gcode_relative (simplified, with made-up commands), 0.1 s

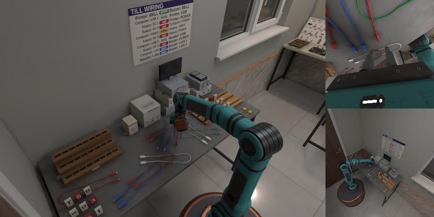R 493 107 876, -42 25 -87, -50 -87 -1, 30. Camera -261 519 1807, 71 -29 -64, -38 -93 0

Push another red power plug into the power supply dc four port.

G91 G1 X-1.8 Y0.7 Z-8.6 A0.2 B0.4 C0.5 S29.5
